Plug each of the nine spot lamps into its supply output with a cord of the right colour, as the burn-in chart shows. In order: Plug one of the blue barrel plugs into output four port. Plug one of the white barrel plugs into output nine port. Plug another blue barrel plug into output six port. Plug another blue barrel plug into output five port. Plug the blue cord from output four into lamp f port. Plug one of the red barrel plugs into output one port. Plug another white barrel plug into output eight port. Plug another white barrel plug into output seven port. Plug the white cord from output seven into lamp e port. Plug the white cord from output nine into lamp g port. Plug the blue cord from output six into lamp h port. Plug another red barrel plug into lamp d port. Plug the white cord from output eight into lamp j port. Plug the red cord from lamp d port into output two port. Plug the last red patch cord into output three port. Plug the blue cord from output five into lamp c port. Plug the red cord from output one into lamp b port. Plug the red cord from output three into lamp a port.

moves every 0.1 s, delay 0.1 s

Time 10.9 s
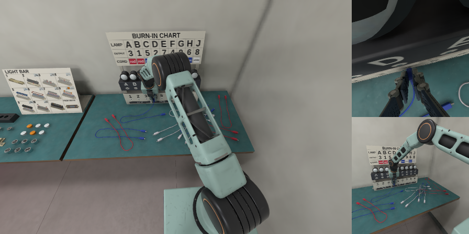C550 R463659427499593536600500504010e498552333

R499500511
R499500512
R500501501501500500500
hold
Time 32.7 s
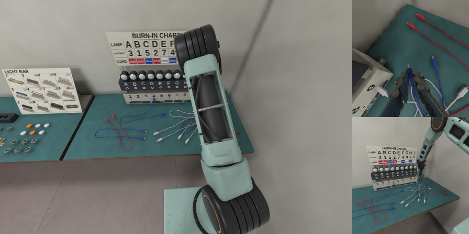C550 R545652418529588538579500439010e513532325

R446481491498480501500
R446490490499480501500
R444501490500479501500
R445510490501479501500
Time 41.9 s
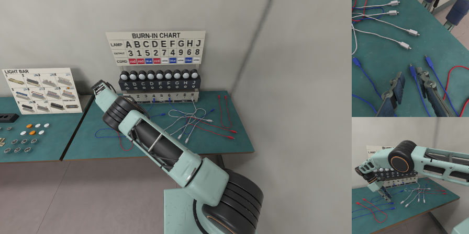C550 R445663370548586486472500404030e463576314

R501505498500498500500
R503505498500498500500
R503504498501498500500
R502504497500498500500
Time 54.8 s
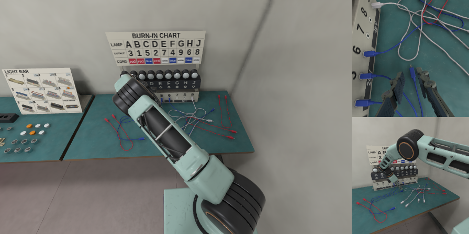C550 R475662402548587511524499403030e472566321

R501505500
R503506500
R503506499
R502505499
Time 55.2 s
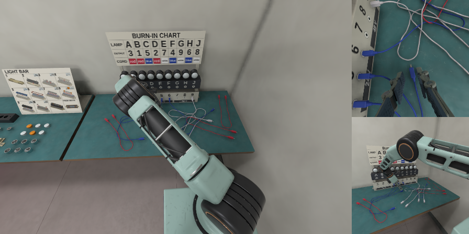C550 R476664402549587511523499403030e472567321

R502505499
R503505500
R503505500
R502505500
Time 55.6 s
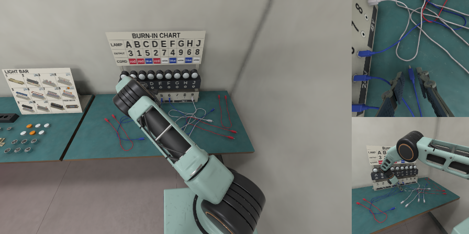C550 R476666402548587511524499403030e472567321

R501505499
R501506499
R500506500
R500506500
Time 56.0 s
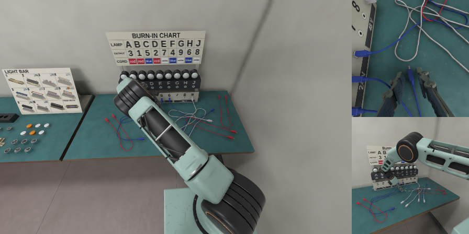C550 R477669402548587511524499403030e472569322

R500505500
R500504500
R500503500
R500503500
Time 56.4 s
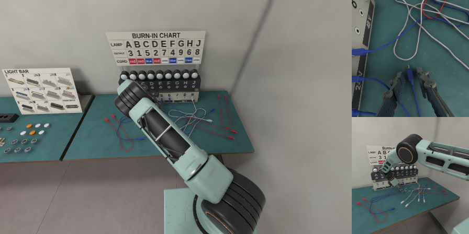C550 R477671402548587511524499403030e472570322

R500503500
R500500500
hold
hold
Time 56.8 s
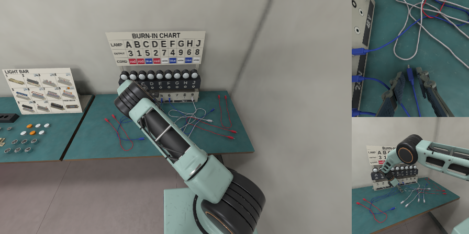C550 R477671402548587511524499403030e472570322

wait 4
R500500500500500500480
hold
hold
hold
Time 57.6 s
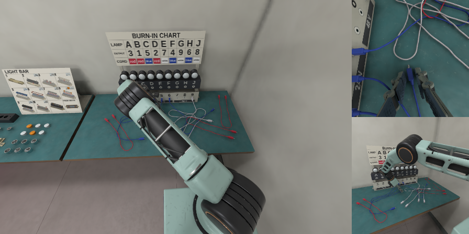C550 R477671402548587511524499403012e472570322

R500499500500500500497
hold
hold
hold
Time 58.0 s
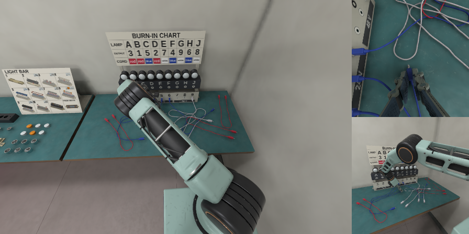C550 R477671402548587511524499403011e472570322

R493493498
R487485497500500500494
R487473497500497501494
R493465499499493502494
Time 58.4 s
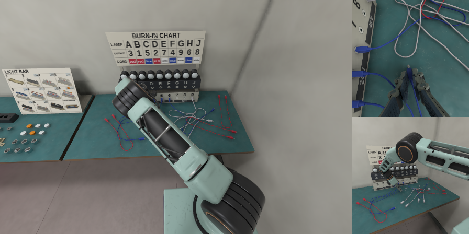C550 R473665401548587512525499403011e471566320

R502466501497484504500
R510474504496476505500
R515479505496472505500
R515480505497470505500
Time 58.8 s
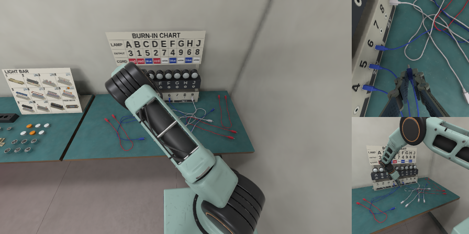C550 R476652402537591522554498416011e477547315

R514482505498470504500
R515482505500471503500
R515482505501471502500
R515481505502470501500
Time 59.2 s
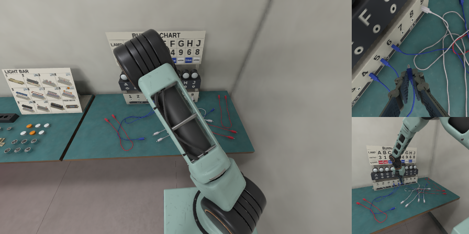C550 R483644405520592535586501448010e490531311

R514482505503471500500
R514483505505472499500
R513484508505475499500
R510487512505480499500
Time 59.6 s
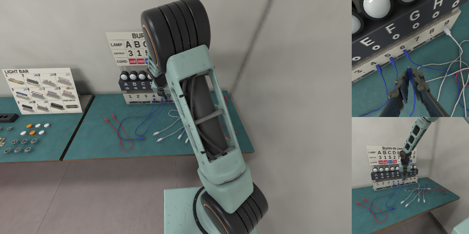C550 R489637407504589546599502487010e505521309

R507492519504485499500
R504496525503490499500
R502499524501495499500
R500501518
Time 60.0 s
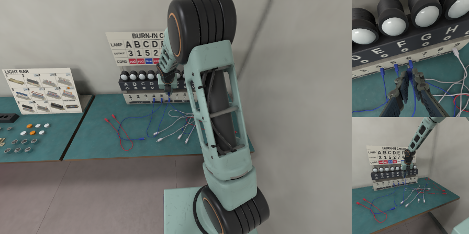C550 R491634416498587550600500504010e512522314

R499501509
hold
hold
hold
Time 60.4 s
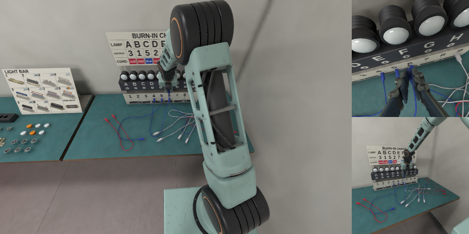C550 R491635419498587550600500504010e512523316

hold
R500500502499500500500
R500499505497500500500
R500499506496500500500
R500499506496500500500
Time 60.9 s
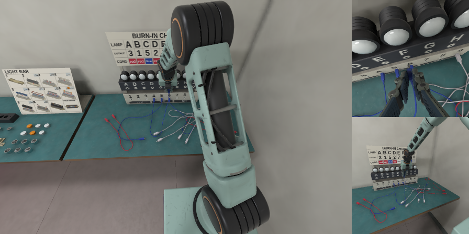C550 R491634420498588548600500504010e513524317

R500499505496500500500
R500499505497500500500
R500500505498500500500
R499500506
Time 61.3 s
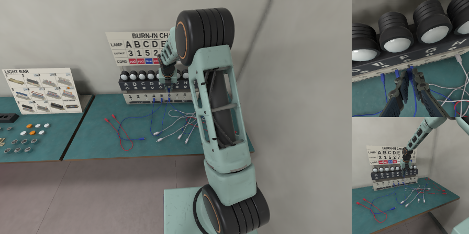C550 R491634422498590543600500504010e515527321

R500500505
R500500505
R500500505
R500500505
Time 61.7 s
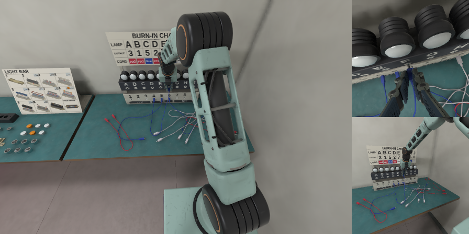C550 R491634424498591542600500504010e515528322

R500499505
R500499506
R500499507
R500499508
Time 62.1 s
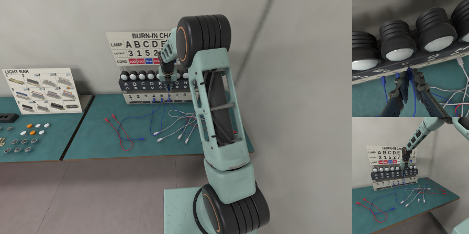C550 R491634426498591541600500504010e515529324

R500500509
R500500510
R500500510
R500500510
